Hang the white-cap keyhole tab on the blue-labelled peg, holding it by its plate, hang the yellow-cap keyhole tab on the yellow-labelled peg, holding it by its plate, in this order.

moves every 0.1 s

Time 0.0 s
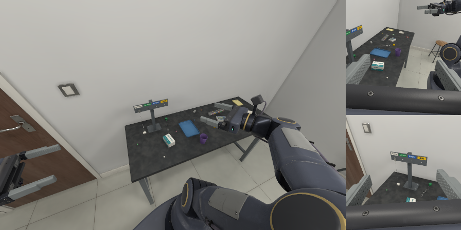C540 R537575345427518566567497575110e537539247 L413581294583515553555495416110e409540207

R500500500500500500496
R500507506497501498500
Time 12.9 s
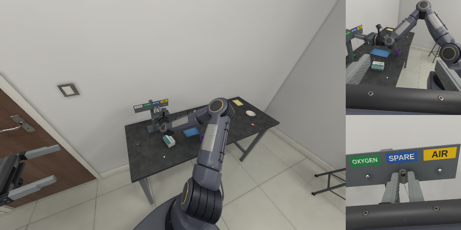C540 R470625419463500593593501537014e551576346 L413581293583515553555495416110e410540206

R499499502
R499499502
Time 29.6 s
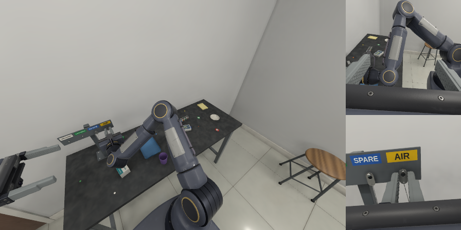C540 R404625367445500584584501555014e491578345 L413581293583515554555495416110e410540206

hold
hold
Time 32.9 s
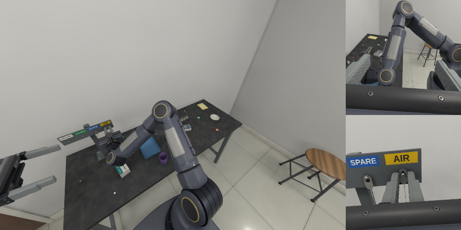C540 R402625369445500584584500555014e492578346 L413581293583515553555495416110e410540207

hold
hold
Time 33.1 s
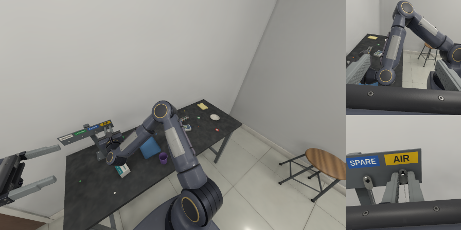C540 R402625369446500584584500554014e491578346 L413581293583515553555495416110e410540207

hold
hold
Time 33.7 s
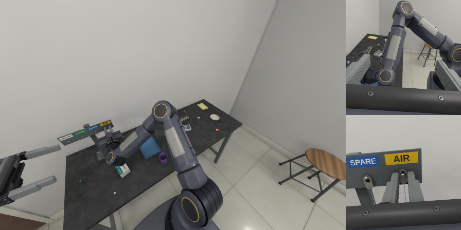C540 R402625369445500584584500555014e491578346 L413581293583515553555495416110e410540207

R501501499
R502502500
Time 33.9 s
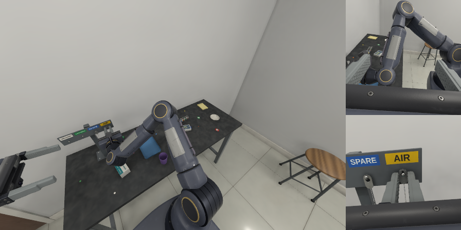C540 R402625369445500584584500555014e491578346 L413581293583515553555495416110e410540207

R502503500
R501502500
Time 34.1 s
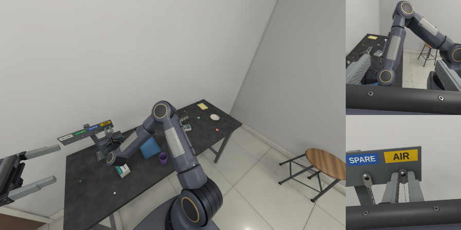C540 R402626369445500584584500555014e491578346 L413581293583515553555495416110e410540207

hold
hold
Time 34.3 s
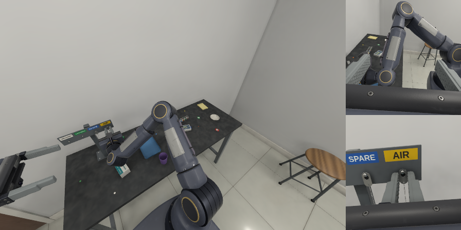C540 R402626369446500584584500554014e491579346 L413581293583515553555495416110e410540207

hold
R501499499500500500511
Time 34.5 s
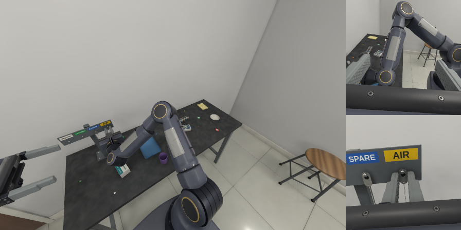C540 R402626369446500584584500555014e491579346 L413581293583515553555495416110e410540207

hold
hold
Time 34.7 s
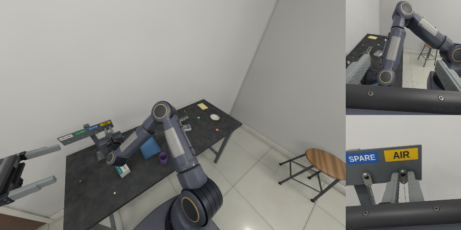C540 R402626369446501584584500554017e491579346 L413581293583515553555495416110e410540207

hold
hold
hold
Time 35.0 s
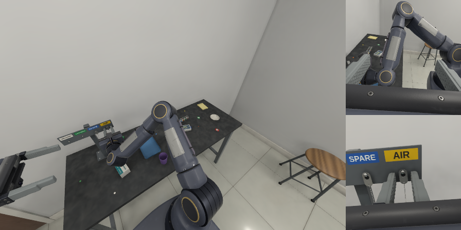C540 R402626369446501584584500554025e491579346 L413581293583515553555495416110e410540207

R505500494
R511500485
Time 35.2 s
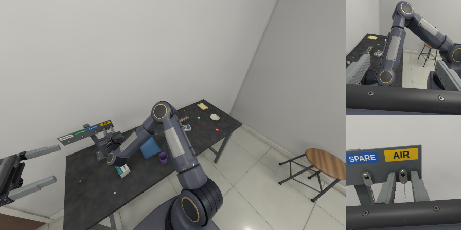C540 R403626369446501584584500554025e491579346 L413581293583515553555495416110e410540206

R516499477500500501522
R517498476
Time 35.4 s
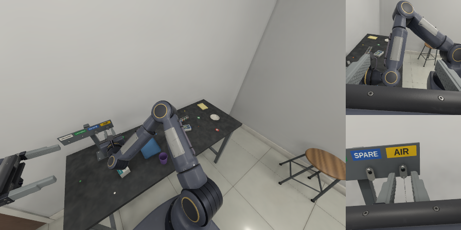C540 R406626364445500584584500555025e491578345 L413581293583515553555495416110e410540206

R516499477500500500540
R515499478500500500536
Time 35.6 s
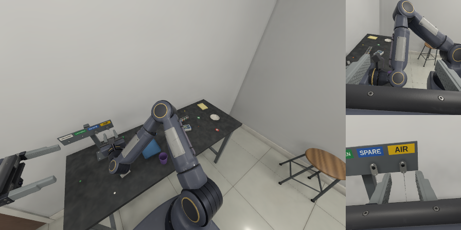C540 R409626359445501584584500555047e491577345 L413581293583515553555495416110e410540207

R515499478501500500540
R516499478501500500529
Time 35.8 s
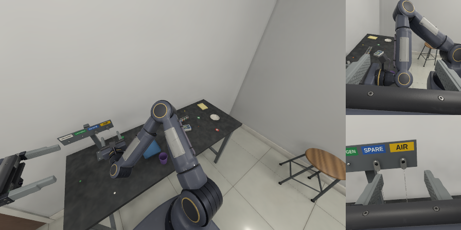C540 R412626355445500584584500555076e490577345 L413581293583515553555495416110e410540207

R515499478500500500534
R514499480
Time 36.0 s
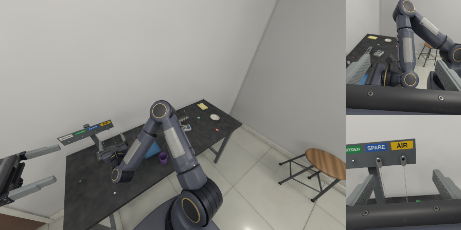C540 R415626350445500583583500555104e490576344 L413581293583515553555495416110e410540207

R511500484
R506500492
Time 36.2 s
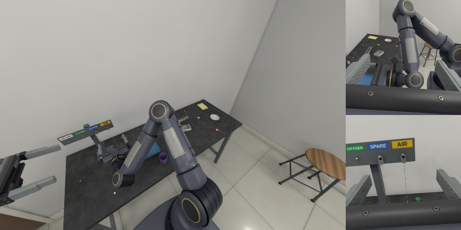C540 R417626347445500583583500555110e489576344 L413581293583515553555495416110e410540207

hold
hold
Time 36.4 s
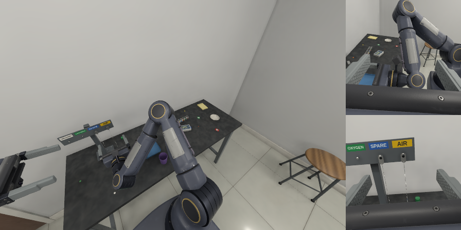C540 R417626346445500584584500555110e488577343 L413581293583515553555495416110e410540207

hold
hold
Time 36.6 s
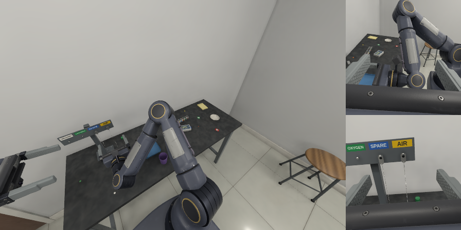C540 R417626346445500584584500555110e488577343 L413581293583515553555495416110e410540207

hold
hold
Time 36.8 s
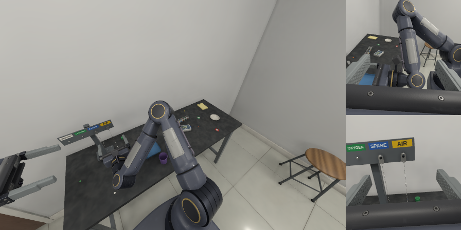C540 R417626346445500584584500555110e488577343 L413581293583515553555495416110e410540207

hold
hold
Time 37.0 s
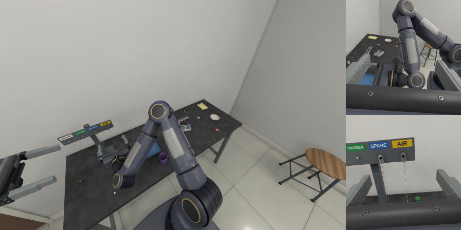C540 R417626346445500584584500555110e488577343 L413581293583515553555495416110e410540207

hold
hold
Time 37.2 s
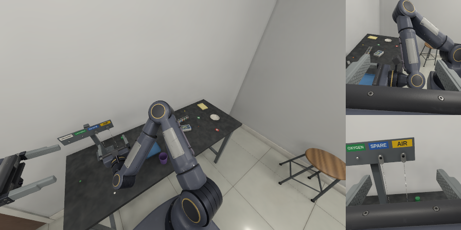C540 R417626346445500584584500555110e488577343 L413581293583515553555495416110e410540207

done
